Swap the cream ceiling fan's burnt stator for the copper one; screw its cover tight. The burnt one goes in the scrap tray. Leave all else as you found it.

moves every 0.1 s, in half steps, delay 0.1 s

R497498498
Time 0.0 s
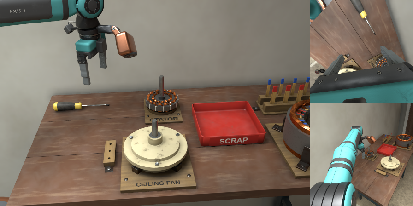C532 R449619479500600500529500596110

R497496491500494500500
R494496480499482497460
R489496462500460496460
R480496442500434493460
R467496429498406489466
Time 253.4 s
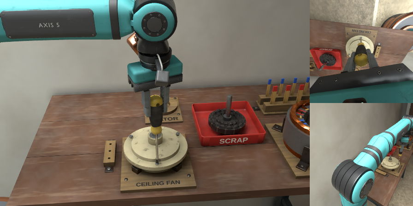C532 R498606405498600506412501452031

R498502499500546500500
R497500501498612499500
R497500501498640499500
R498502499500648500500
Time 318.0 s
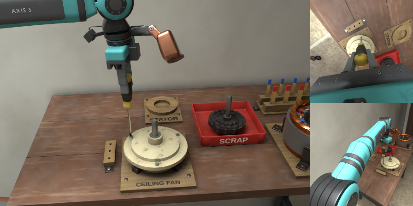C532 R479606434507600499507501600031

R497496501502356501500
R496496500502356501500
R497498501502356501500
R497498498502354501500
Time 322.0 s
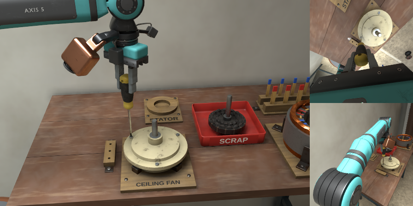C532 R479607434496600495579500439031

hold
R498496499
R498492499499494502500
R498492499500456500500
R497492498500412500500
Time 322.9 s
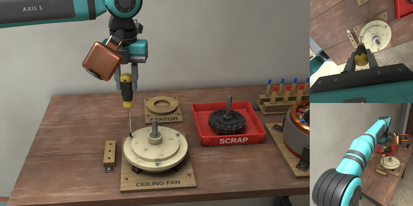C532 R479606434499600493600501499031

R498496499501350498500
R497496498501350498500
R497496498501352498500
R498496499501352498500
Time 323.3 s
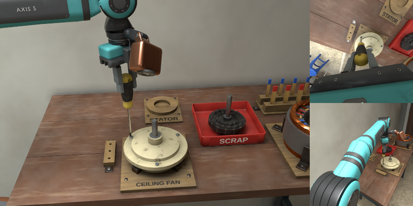C532 R479606434504600495569501572031

R498496499501354498500
R498498499500356500500
R496498500500356500500
R496498500502356501500
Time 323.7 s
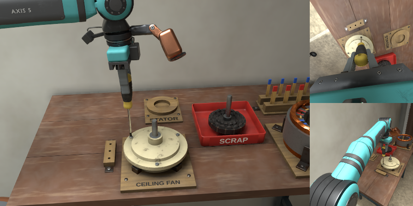C532 R479606434507600499497501600031

R496496500502356501500
R497496501502356501500
R498496499502354501500
R498498499502352501500
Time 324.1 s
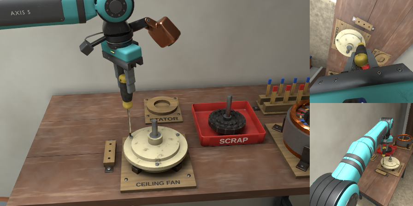C532 R479606434505600504427501569031

R497498498502352501500
R497498498500352500500
R496496500500350500500
R497496501500350500500
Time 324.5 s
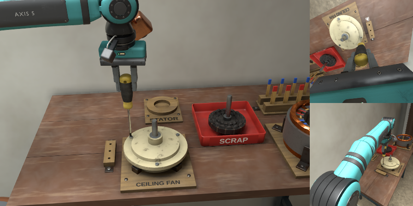C532 R479606434500600507400500495031

R498500499501350503500
R498504499501350503500
R497506498499398502500
R497504498499486502500
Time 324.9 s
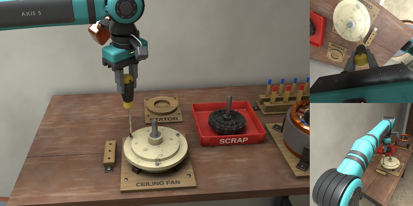C532 R479607434495600505435501424031

R497502498497570501500
R497500498499624502500
R497500498499644502500
R497500498499650502500
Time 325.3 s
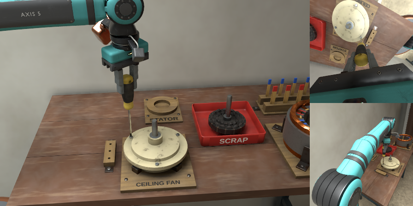C532 R479607434497600506416501446031

R497500498499652502500
R497500498499652502500
R497500498499652502500
R497500498499650502500
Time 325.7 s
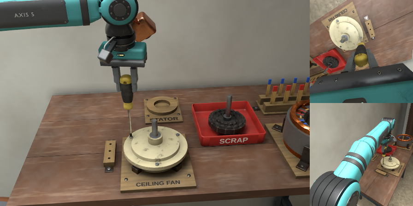C532 R479607434502600507403500523031

R497500498499648502500
R496500500499648502500
R496500500499646502500
R496500500499646502500
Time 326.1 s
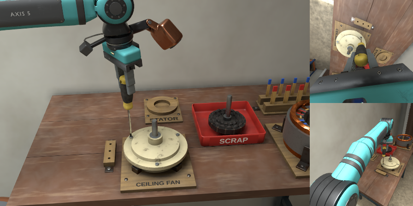C532 R479607434506600504449500586031

R497500498500646500500
R497500498500646500500
R497500498499648502500
R498500499499650502500
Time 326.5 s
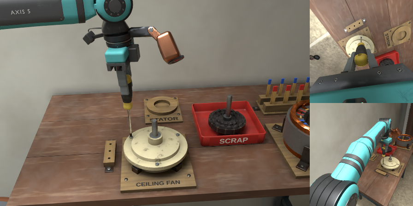C532 R479607434507600498524500597031

R497500501499652502500
R496500500500652500500
R496500500500652500500
R497500498500652500500
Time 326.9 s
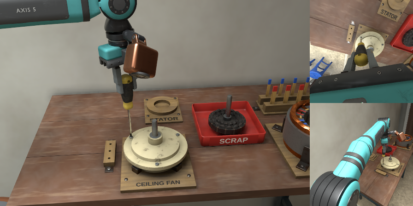C532 R479607434503600494587500549031

R498500499500652500500
R498500499499652502500
R498500499500644500500
R498496499500606500500
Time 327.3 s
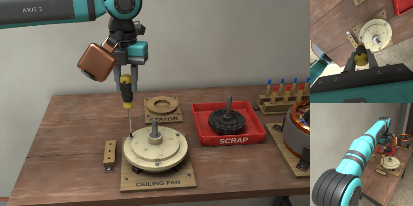C532 R479607434498600493596500471031

R497492498500556500500
R497492498500480500500
R497492498500418500500
R498494499500376500500
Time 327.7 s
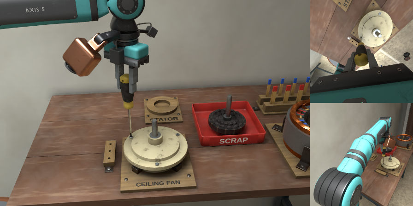C532 R479607434496600494585501447031

R498496499498358499500
R498496499498354499500
R497496498501352498500
R498496499501350498500
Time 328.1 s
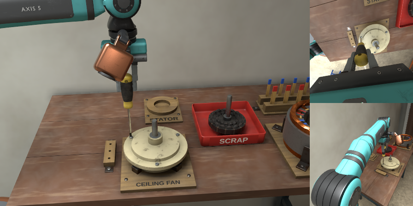C532 R479606434501600493598501519031

R498498499501350498500
R498498499501350498500
R497498501500352500500
R498496499500354500500
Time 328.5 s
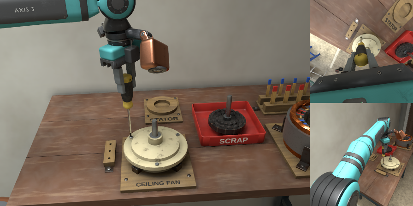C532 R479607434505600496553501585031

R498496499500356500500
R497496498503356499500
R496496500503358499500
R496498500503356499500
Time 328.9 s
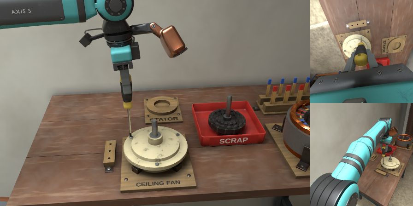C532 R479606434507600501478501597031

R497498501500356500500
R498498499500354500500
R498496499500352500500
R497496498502352501500
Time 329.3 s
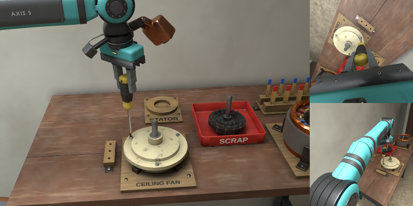C532 R479607434504600505415501553031

R497496498502350501500
R497498498501350503500
R497498501499350502500
R497500501499350502500
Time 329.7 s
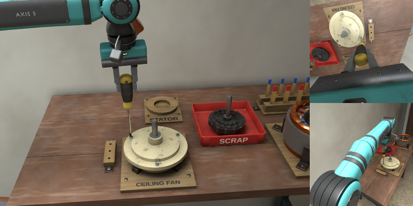C532 R479607434499600507403500475031

R497504501500350500500
R497504498500374500500
R497504498500418500500
R498502496499460502500
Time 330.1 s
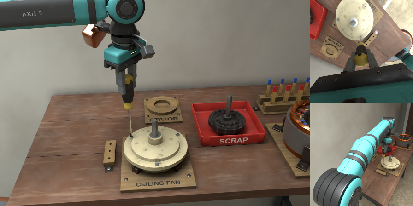C532 R479607434495600504448501415031

hold
hold
hold
R497500498497546501500
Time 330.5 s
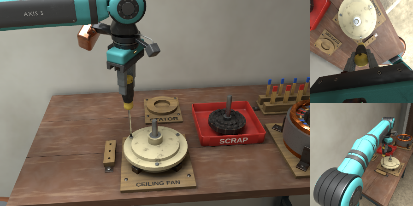C532 R479607434494600504458501409031

R498500499497592501500
R498500499497632501500
R497500498499646502500
R497500498500652500500
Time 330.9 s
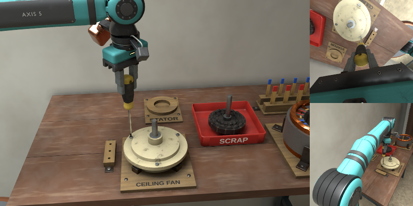C532 R479607434496600506422500437031

R497500498500652500500
R497500498499652502500
R497500498499652502500
R497500498499652502500
